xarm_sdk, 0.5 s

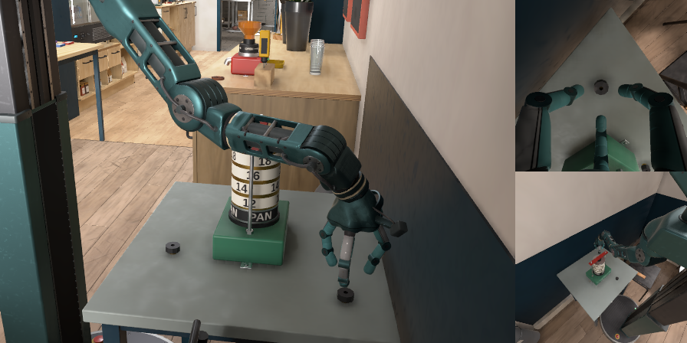R 596 -226 71, 0 0 -100, -97 -24 0, 60, tips 0 -38 152, 34 19 152, -33 19 152. Base. Camera 471 -1029 561, -6 93 -36, 100 8 4
arm.set_servo_cartesian([595.9, -226.2, 70.7, 179.9, -0.1, -76.0])
arm.set_gripper_position(346)
arm.move_thumb(0.0, -38.5, 152.2)
arm.move_index(33.5, 19.3, 152.2)
arm.move_middle(-33.0, 19.0, 152.0)
base.move(0.0, 0.0, 0.0)

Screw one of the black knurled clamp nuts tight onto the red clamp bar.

arm.set_servo_cartesian([596.1, -226.5, 59.1, 179.9, -0.1, -76.0])
arm.set_gripper_position(348)
arm.move_thumb(0.0, -38.3, 151.9)
arm.move_index(33.6, 19.7, 152.2)
arm.move_middle(-33.4, 19.4, 152.0)
base.move(-0.1, 0.0, 0.0)
